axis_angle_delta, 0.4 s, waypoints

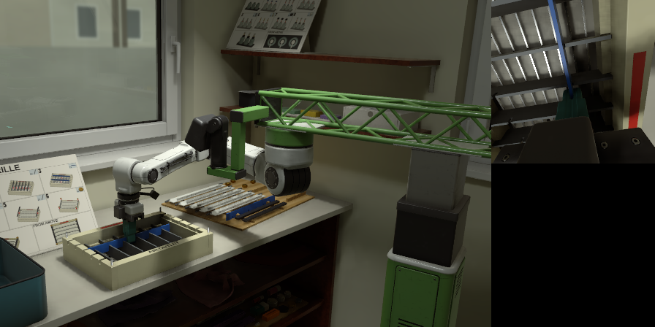R 771 212 46, 1 0 -100, 98 -19 1, 3. Base. Camera -322 1280 678, 51 -82 -25, -84 -54 3

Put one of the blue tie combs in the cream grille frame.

position: 0.0 0.0 0.0; gripper: 1.4
base: 0.0 0.0 0.0
